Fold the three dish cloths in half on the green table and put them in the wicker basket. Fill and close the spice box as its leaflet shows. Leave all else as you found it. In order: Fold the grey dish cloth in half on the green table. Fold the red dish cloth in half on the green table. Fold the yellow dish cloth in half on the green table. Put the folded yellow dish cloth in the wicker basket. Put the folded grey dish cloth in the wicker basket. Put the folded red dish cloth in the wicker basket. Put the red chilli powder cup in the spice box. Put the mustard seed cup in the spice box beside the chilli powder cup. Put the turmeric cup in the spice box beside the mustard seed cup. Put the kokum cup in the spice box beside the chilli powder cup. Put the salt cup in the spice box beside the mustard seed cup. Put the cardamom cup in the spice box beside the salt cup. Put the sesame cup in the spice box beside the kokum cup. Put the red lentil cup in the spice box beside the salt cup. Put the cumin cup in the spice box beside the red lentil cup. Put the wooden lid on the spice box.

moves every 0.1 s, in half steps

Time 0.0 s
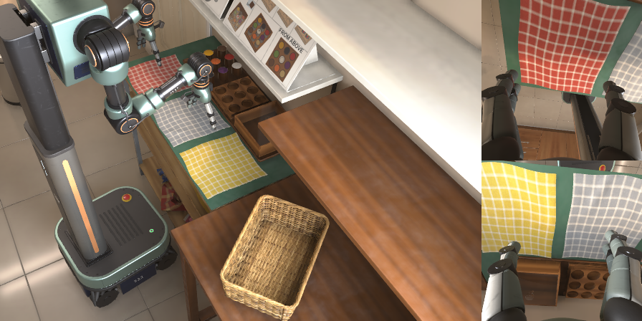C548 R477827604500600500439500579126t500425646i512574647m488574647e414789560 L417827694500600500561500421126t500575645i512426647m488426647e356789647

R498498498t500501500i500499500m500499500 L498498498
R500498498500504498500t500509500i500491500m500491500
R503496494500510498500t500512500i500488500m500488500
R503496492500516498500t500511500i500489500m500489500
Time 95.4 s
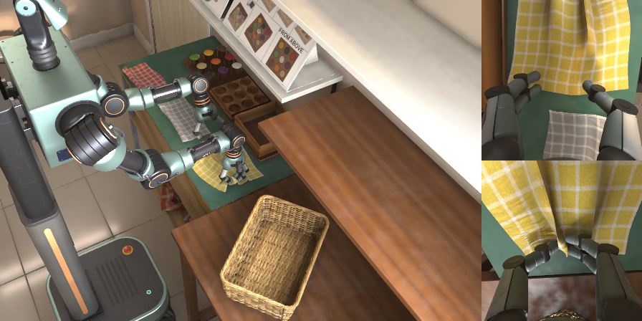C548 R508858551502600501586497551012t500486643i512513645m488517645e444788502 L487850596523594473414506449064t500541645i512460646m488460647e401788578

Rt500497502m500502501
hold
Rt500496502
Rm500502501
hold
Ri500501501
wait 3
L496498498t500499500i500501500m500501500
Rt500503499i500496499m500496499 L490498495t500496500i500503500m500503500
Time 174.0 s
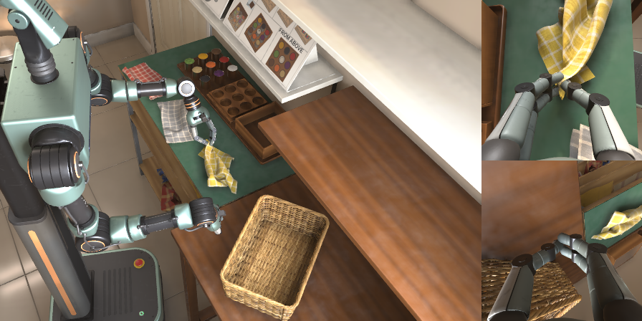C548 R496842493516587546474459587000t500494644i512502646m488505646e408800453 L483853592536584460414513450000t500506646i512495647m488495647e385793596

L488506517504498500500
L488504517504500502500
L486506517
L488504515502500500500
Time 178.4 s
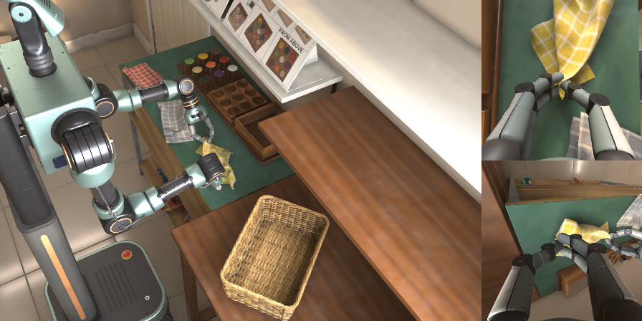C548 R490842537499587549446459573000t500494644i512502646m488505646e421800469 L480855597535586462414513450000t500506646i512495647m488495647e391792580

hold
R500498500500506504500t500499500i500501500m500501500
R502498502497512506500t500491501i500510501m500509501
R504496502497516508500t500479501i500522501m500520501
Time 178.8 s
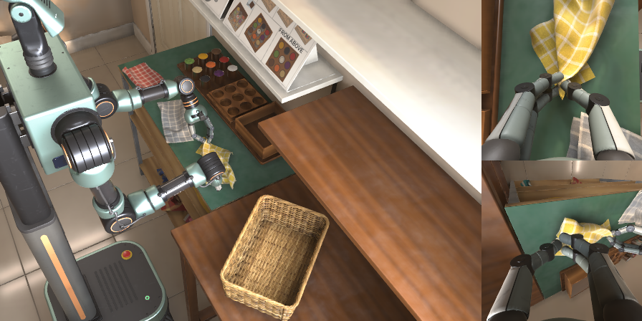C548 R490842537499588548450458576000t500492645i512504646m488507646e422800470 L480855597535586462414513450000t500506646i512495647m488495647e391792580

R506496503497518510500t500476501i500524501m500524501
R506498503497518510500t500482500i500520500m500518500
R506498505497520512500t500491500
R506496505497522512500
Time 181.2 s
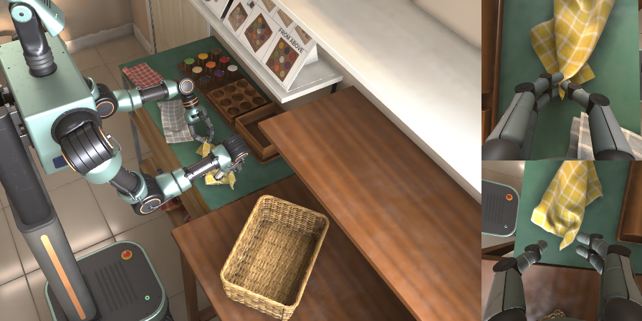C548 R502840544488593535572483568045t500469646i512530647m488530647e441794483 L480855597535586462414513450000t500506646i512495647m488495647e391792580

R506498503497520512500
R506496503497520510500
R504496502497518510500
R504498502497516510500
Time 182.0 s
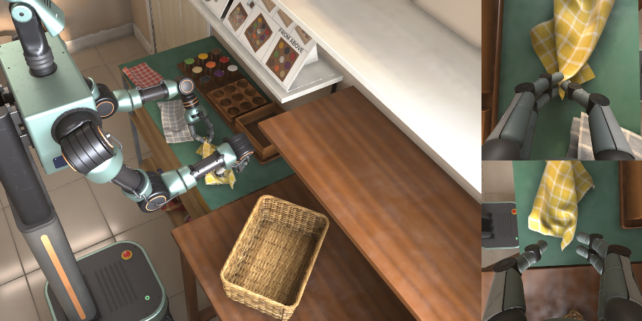C548 R504839545485593535586495551045t500469646i512530647m488530647e445792484 L480855597535586462414513450000t500506646i512495647m488495647e391792580

R490498503502504500500t500499500m500501500
R481500506502506500500
R475502509504508498500
R473504511506508499500
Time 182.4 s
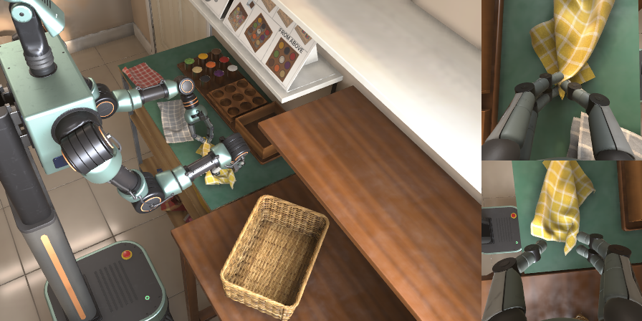C548 R501840547487592538588493547046t500468646i512530647m488531647e441794484 L480855597535586462414513450000t500506646i512495647m488495647e391792580

R471506511506508501500
R471508511506510501500
R473510511506512501500
R475512509506512499500
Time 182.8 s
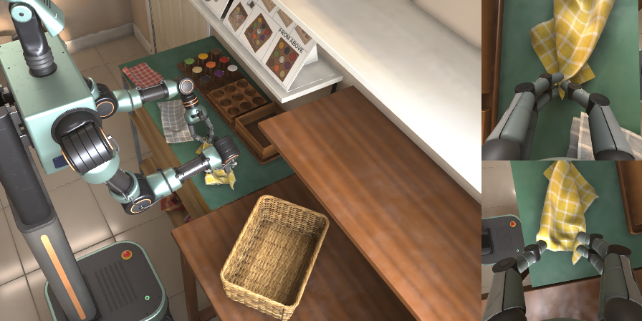C548 R495842550490590543592492539046t500468646i512530647m488531647e434796484 L480855597535586462414513450000t500506646i512495647m488495647e391792580

R479514508506510499500
R483516504506510501500
R490516501506510501500
R496518500
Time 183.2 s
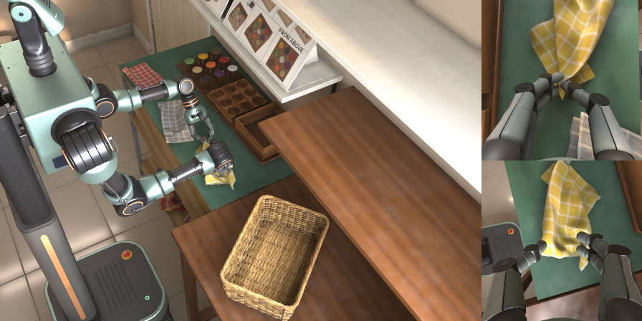C548 R492845551493588547594490533046t500468646i512530647m488531647e428797483 L480855597535586462414513450000t500506646i512495647m488495647e391792580

R498522498502502498500
R498524498
R498526498
R498526500
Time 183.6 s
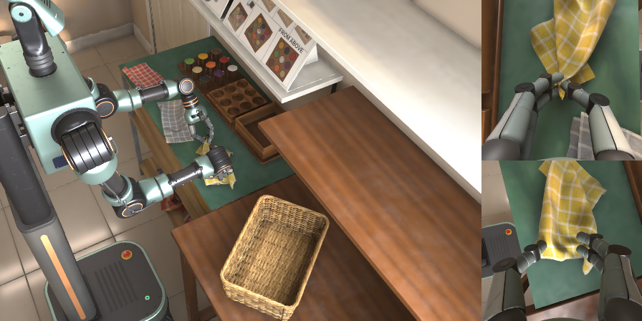C548 R492852551494588547594489532046t500468646i512530647m488531647e428797481 L480855597535586462414513450000t500506646i512495647m488495647e391792580

R498524500
R498524498
R498522498
R500518500
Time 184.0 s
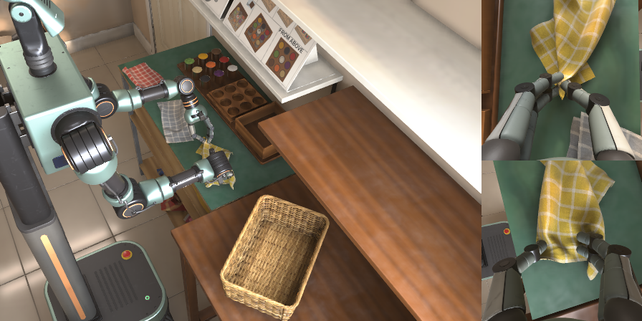C548 R492857551494588547594489532046t500468646i512530647m488531647e428797481 L480855597535586462414513450000t500506646i512495647m488495647e391792580

R500508500
Rm500499500
Rt500509499i500493499m500493499
Rt500518496i500486497m500486497
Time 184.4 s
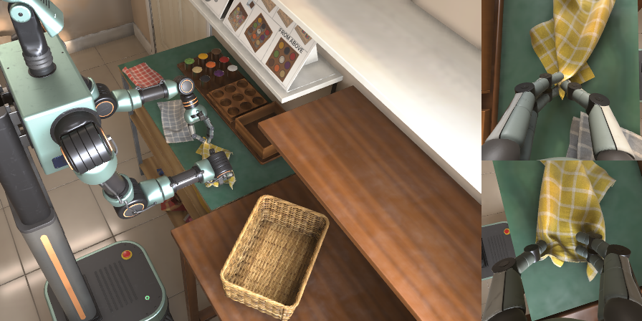C548 R492857551493588547594490532041t500469645i512527646m488528646e429797481 L480855597535586462414513450000t500506646i512495647m488495647e391792580

Rt500529490i500478494m500478494
R498502500500500496500t500532486i500476491m500476491
Rt500519492i500483495m500481494
R496500498502500498500t500506499i500492499m500490498
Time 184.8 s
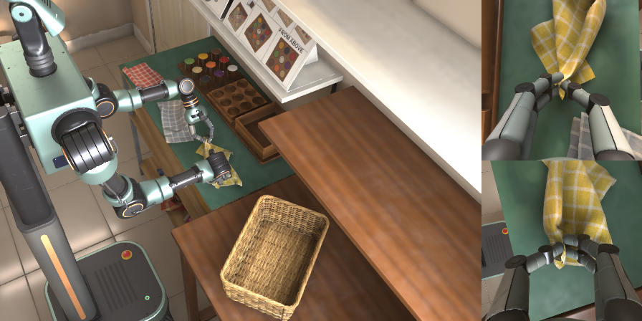C548 R492858551495588548594488532000t500494637i512510642m488511642e428797481 L480855597535586462414513450000t500506646i512495647m488495647e391792580

R498498498502500496500t500500502i500497500m500496500
Rt500492505i500504502m500504502
R498500500500500498500t500486507i500509504m500509504
R498500500500500496500t500488506i500508504m500508504
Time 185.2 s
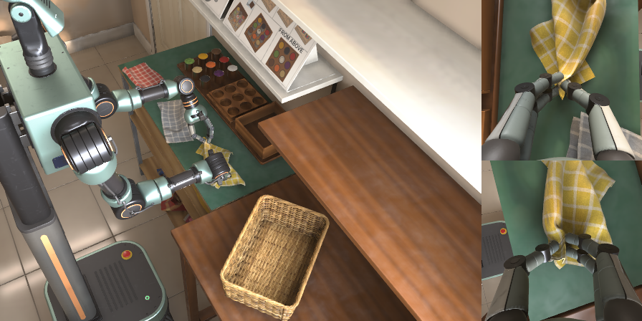C548 R492858551497587548594486532012t500485644i512515646m488512644e427797481 L480855597535586462414513450000t500506646i512495647m488495647e391792580

R498500498503500494500t500493503m500508504
Rt500500501i500499500m500503502
R498502498500500498500t500506498i500493498m500496499
R498502500500500498500t500516493i500485494m500487495
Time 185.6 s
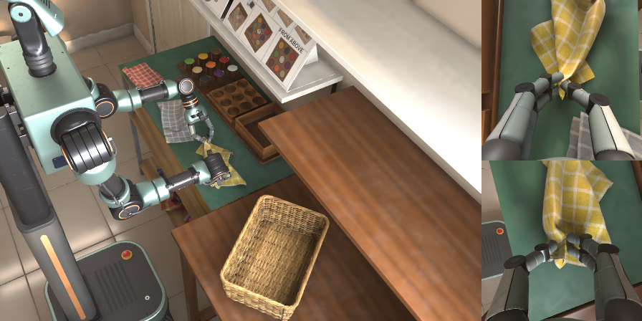C548 R492857551499587549593483532014t500485644i512516646m488516646e426798480 L480855597535586462414513450000t500506646i512495647m488495647e391792580

R498500500t500525487i500479491m500479491
R496496498t500523487i500481491m500478490
Rt500516491i500485493m500484493
R498496498t500513493i500488495m500487495
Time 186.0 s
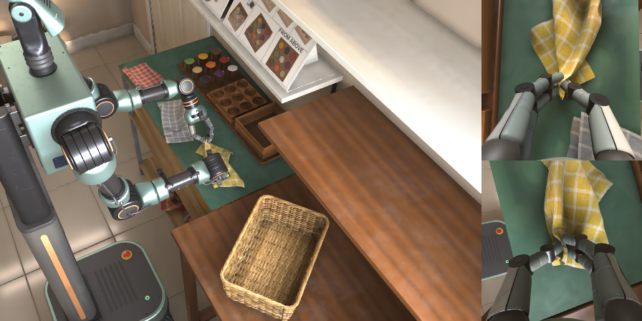C548 R492857551499587549593483532000t500495641i512508643m488508644e425798480 L480855597535586462414513450000t500506646i512495647m488495647e391792580

Rt500515492i500486494m500486494
Rt500519489i500483492m500483492
Rt500520488i500482491m500482491
hold
Rt500520488m500481491
hold
hold
Ri500481491
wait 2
R500490498t500521487 L498492498
R502482498500498500500m500481490 L496486498
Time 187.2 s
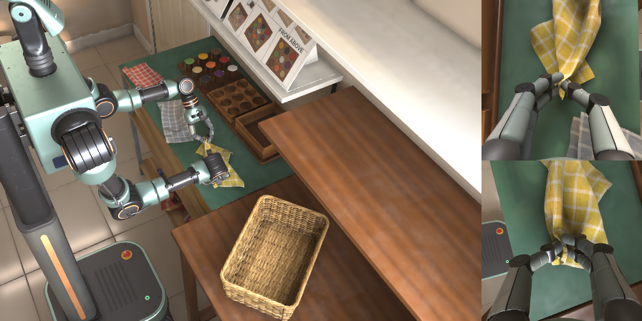C548 R492857551499587549593483532000t500495641i512507644m488508644e425798480 L480855597535586462414513450000t500506646i512495647m488495647e391792580

R504478498 L494482495
R504476498500496500500 L495480493
R504474498 L495478493
R504472498500496500500 L495478493
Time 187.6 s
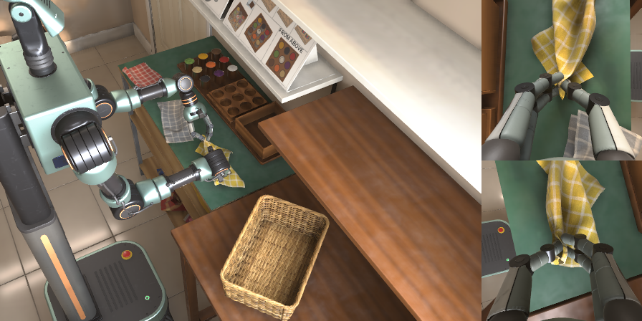C548 R493852551498587549593483534000t500495641i512507644m488508644e426798480 L479851596535586462414513450000t500506646i512495647m488495647e389793579

R502472496500496502500 L495476493
R502472496500494502500 L493474493
R502470496 L491472493500498500500
R502468496500496500500 L491472491
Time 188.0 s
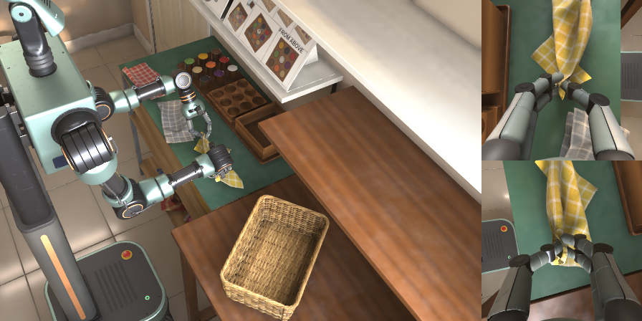C548 R494846550496587549591484537000t500495641i512507644m488508644e428797481 L478846595536586463415513450000t500506646i512495647m488495647e388794577

R503468494500494500500 L491472491
R503468494500494500500 L489472491
R501470492500494500500 L489470489502500498500
R499470492500494500500 L487470487
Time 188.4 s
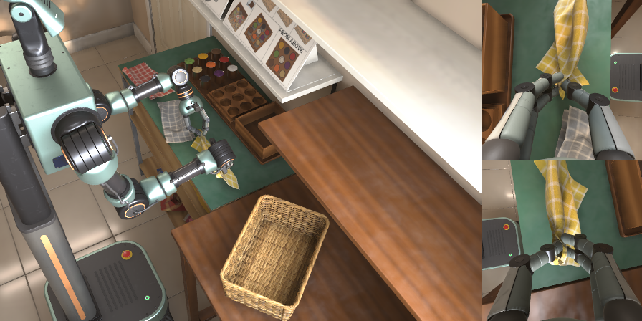C548 R495840549493587549590484541000t500495641i512507644m488508644e430797480 L476840593536586463415514449000t500506646i512495647m488495647e386795575

R497470490500492500500 L485468486
R495470487500492500500 L483470486500500498500
R493470487500494498500 L483470486
R491470487500494498500 L484470484500500498500
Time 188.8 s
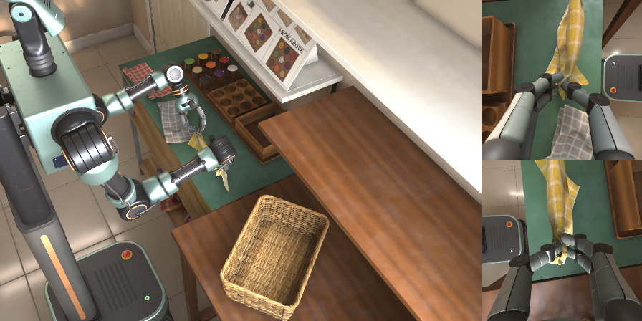C548 R494833547492587548587483545000t500495641i512507644m488508644e431797480 L473833590537586464415516449000t500506646i512495647m488495647e383796572

R489470487500492500500 L482470484
R489472489500492500500 L483470486502500498500
R491472489 L483472486
R489474491502498498500 L481474486500502498500
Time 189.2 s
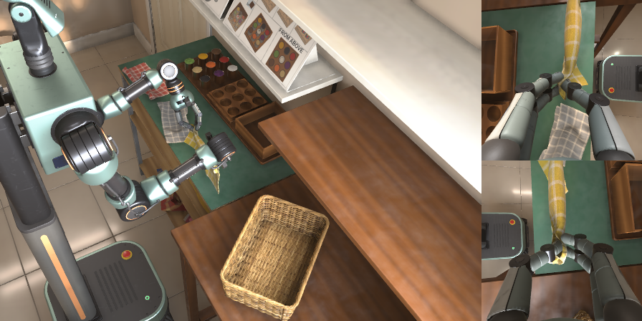C548 R492827544490587548585483549000t500495641i512507644m488508644e431797479 L470827587538586465415517449000t500506646i512495647m488495647e381797568

R487474491502498496500 L481472486500502496500
R487474491502498496500 L481474486502500496500
R487474491 L483476488502500496500
R487476491502500498500 L483476488
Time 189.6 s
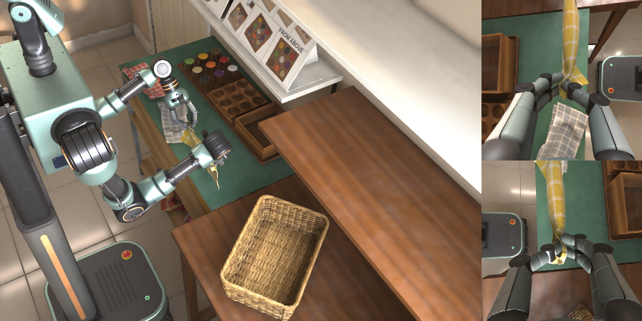C548 R490822543491587549584480550000t500495641i512507644m488508644e429798478 L466822585541585466416520450000t500506646i512495647m488495647e378798565

R489480491502500496500 L483478490502500498500
R487480491502500496500 L485480490502500496500
R487480491 L485482490
R489482491502500498500 L485484490500500498500
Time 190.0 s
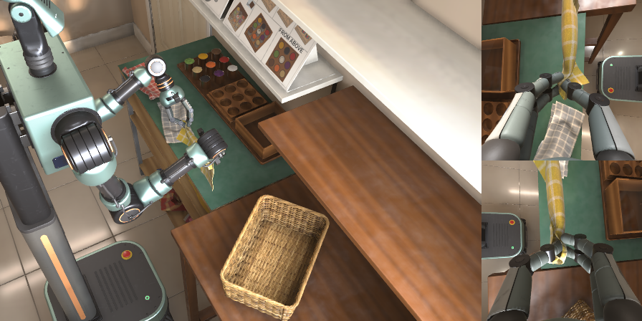C548 R488818541493586550584478550000t500495641i512507644m488508644e426798477 L464818583542584467416522450000t500506646i512495647m488495647e376799563

R491486493 L487484493500500498500
R491488493500500498500 L489486493502500498500
R494492495500500498500 L492492495
hold
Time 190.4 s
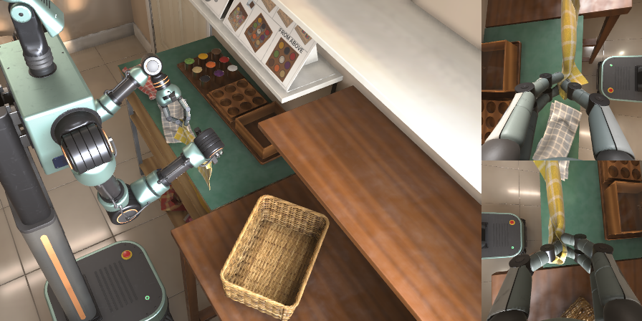C548 R486816540494586551584476549000t500495641i512507644m488508644e425799477 L461816581543584468416524450000t500506646i512495647m488495647e375799560

hold
R498498500
hold
hold
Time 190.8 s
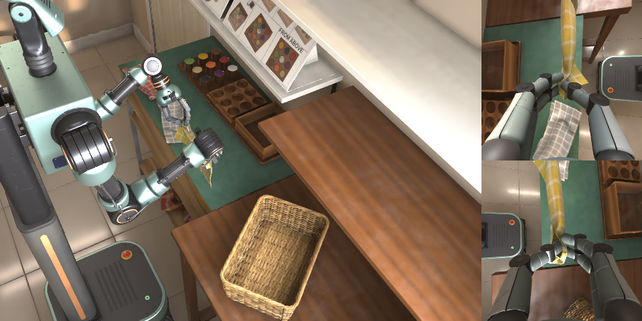C548 R486816540494586551584476549000t500495641i512507644m488508644e425799477 L461816581543584468416524451000t500506646i512495647m488495647e375799561

hold
L496498500
hold
L498498500
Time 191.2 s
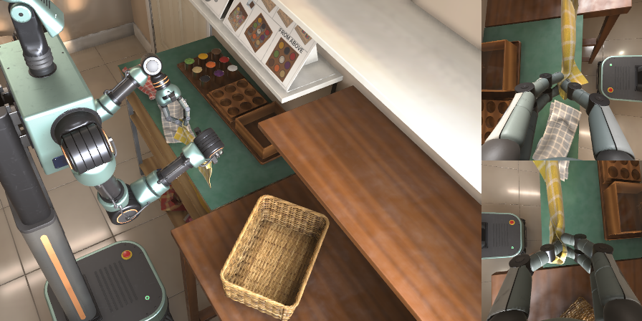C548 R486816540494586551584476549000t500495641i512507644m488508644e425799477 L461816581543584468416524451000t500506646i512495647m488495647e375799561

hold
hold
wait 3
R500506500 L498506500
R500512500500500502500 L498512500498500500500
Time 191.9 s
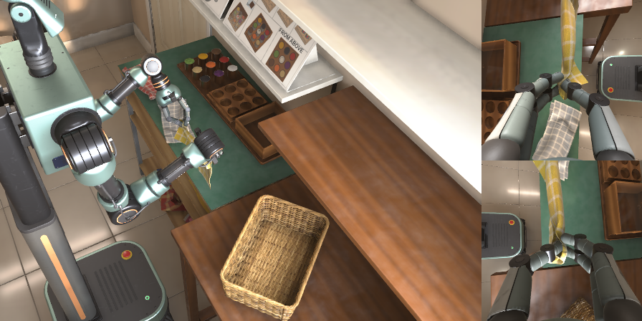C548 R486817540494586551584476549000t500495641i512507644m488508644e425799477 L461817582543584468416524451000t500506646i512495647m488495647e375799561

R500516498502500504500 L500516500498500502500
R500518498 L500518500
R500520498502500504500 L502518500500500502500
R500520500502498504500 L500518500498500504500
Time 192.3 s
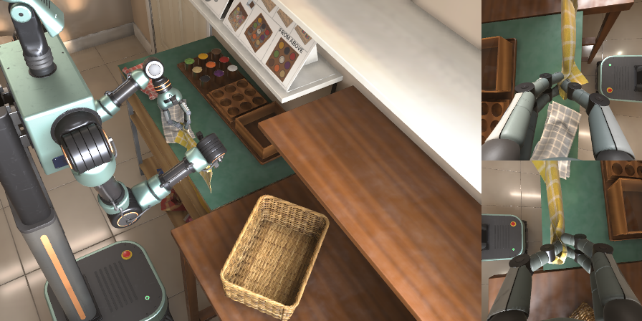C548 R486821540491585552584479549000t500495641i512507644m488508644e425799474 L461821582541585467416521450000t500506646i512495647m488495647e374799561

R504520502 L504518502
R506518505500500502500 L506520505500500502500
R510518505498500502500 L507520507
R513518507 L511518507500500502500
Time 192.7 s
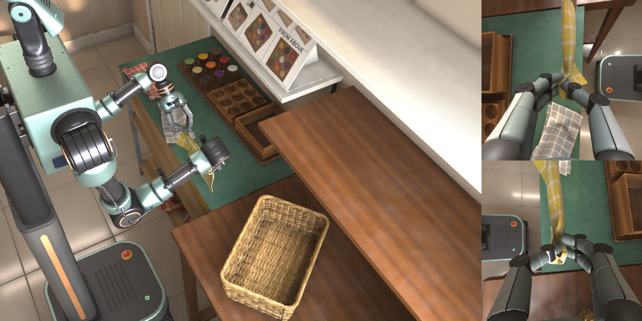C548 R488825541489585552584480550000t500495641i512507644m488508644e427799474 L463826583540585466416520450000t500506646i512495647m488495647e374799563

R517518510498500500500 L515518510
R519518510498500502500 L519518512502498502500
R519518512498502502500 L521518512502498502500
R521520512498502502500 L521520510500500502500
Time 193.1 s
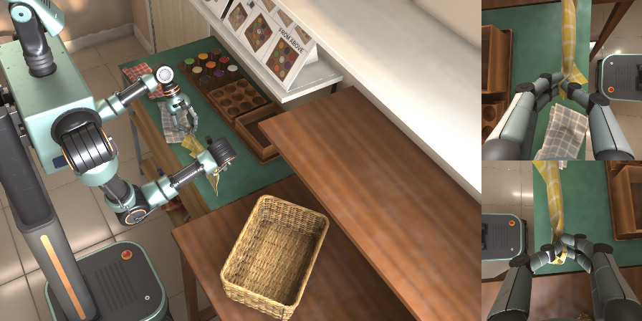C548 R493830544489586550585482550000t500495641i512507644m488508644e431798475 L468830585539586466416518450000t500506646i512495647m488495647e378798565

R521520512496500500500 L521520512500500502500
R521518512 L521518512500500502500
R519518512498500500500 L519518512502500502500
R521520510 L519520512502500502500
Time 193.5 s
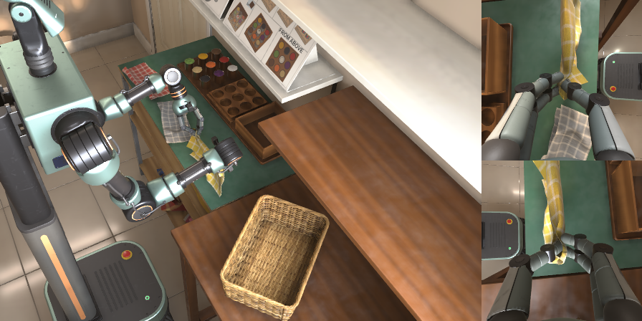C548 R497835547488587549585483550000t500495641i512507644m488508644e435797478 L472835588537587466415517450000t500506646i512495647m488495647e382797568

R521520510496502500500 L521520512502498502500
R521520512 L521520512502498502500
R521518514498500500500 L521518512502500502500
R521518512498500500500 L521518512502500502500
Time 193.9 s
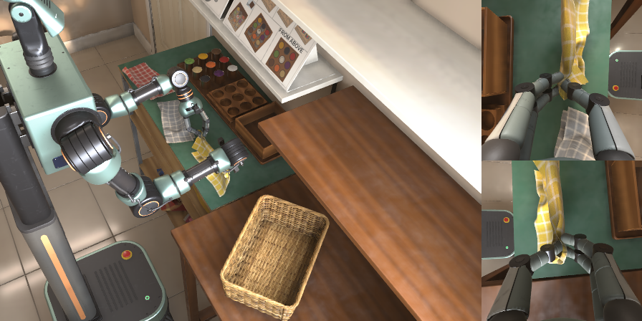C548 R502839549488588547585484550000t500495641i512507644m488508644e440795481 L477839591535588467415515450000t500506646i512495647m488495647e387795571

R521518512496500500500 L521518512502500502500
R521518512 L521518512502500502500
R521516512498500500500 L521516512502498502500
R521516512496502500500 L521516512502498502500
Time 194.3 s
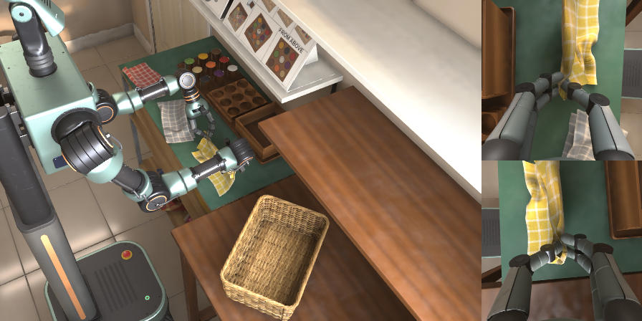C548 R507844552488589545585486551000t500495641i512507644m488508644e445792484 L482844594534589468415514449000t500506646i512495647m488495647e392793574

R521516512 L521516512502500502500
R519516512498500498500 L521516512502500502500
R521516512496500498500 L521514514504500502500
R519514512 L519514512
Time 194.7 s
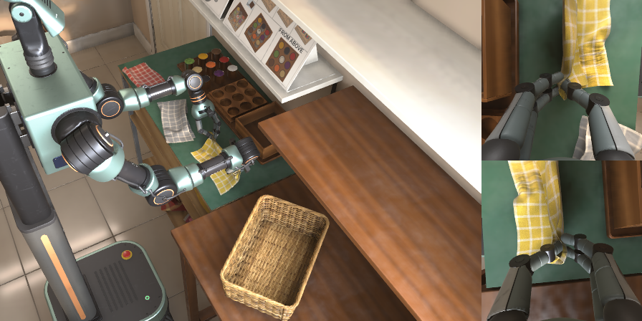C548 R512848555489590542585487551000t500495641i512507644m488508644e451789487 L487848597532590470415513450000t500506646i512495647m488495647e397789577

R519512510496500498500 L517514510502498502500
R519514510 L517514510502498502500
R517512512498502500500 L519512510504500502500
R515512510498502500500 L517512510
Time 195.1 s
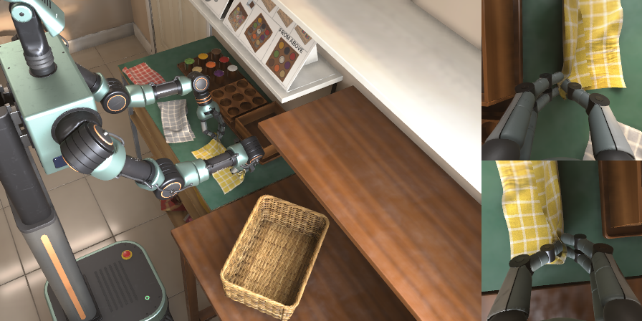C548 R516851558489591541585487551000t500495641i512507644m488508644e456785490 L491851599530591471415512449000t500506646i512495647m488495647e403786580

R515510508496500498500 L515510510502500500500
R515508508 L513508509502498500500
R513508509 L513508509502498502500
R511508507498500500500 L511508507502500502500
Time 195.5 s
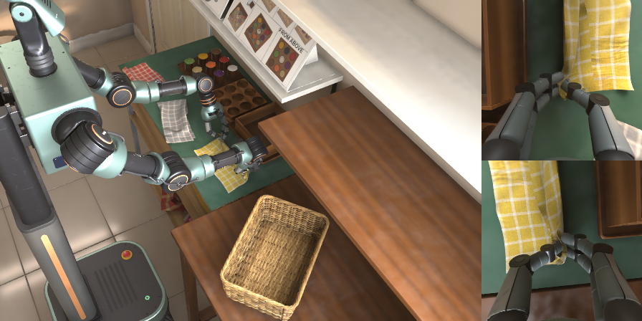C548 R519854560490591539585487551000t500495641i512507644m488508644e461780493 L495854601530591472415512449000t500506646i512495647m488495647e407781583

R511506505 L511506505
R510504505498502498500 L510504505502500500500
hold
R498498500 L498498500
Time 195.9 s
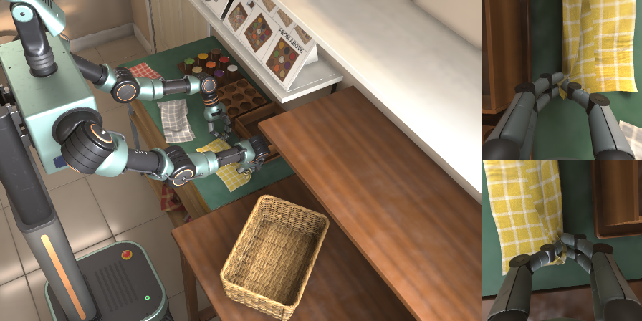C548 R522855561491592538586488550000t500495641i512507644m488508644e464776495 L497855603529592473415512449000t500506646i512495647m488495647e411778585

hold
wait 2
Rt500514492i500488494m500487494 Lt500490494i500507495m500508495
R498496498t500501500i500499499m500499499 L496496500t500502498i500497498m500497498
Rt500490504i500508502m500507502 Lt500510499i500491499m500490499
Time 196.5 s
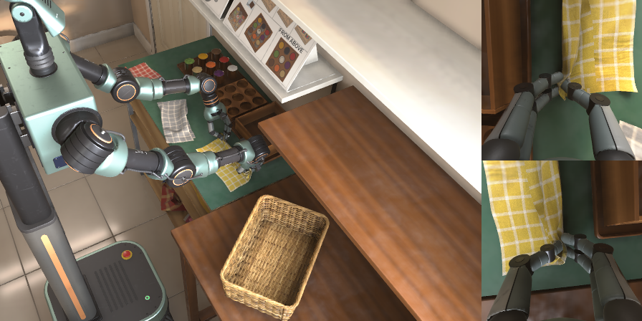C548 R522855561491592538586487550000t500494641i512507644m488508645e464776495 L497855603529592473415512449000t500506645i512494646m488494646e411778585

Rt500488504i500509502m500508502 Lt500511500i500490500m500489500
R496496498t500488504i500509502m500508502 L498496498t500510501i500491501m500491501
Rt500495501i500504501m500504501 Lt500504501i500496501m500496501
Rt500499500m500501500 Lm500499500
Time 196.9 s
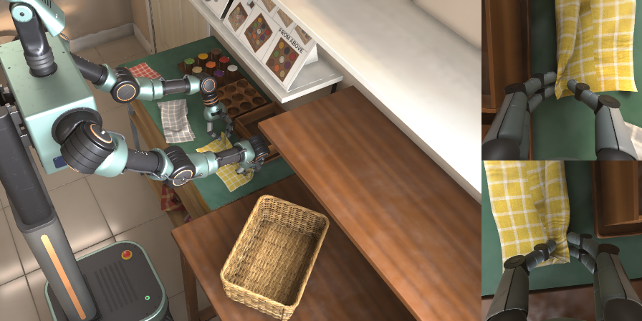C548 R522855561491592538586488550017t500482646i512516646m488516647e464777495 L497855603529592473415512449016t500517645i512484646m488484647e411778585

Rt500496500i500504500m500504500 Lt500504500i500495500m500495500
L496496498
R496494498i500504500m500504500 L494494497m500496500
R494492497t500494500i500507500m500507500 L494494497t500507500i500493500m500493500
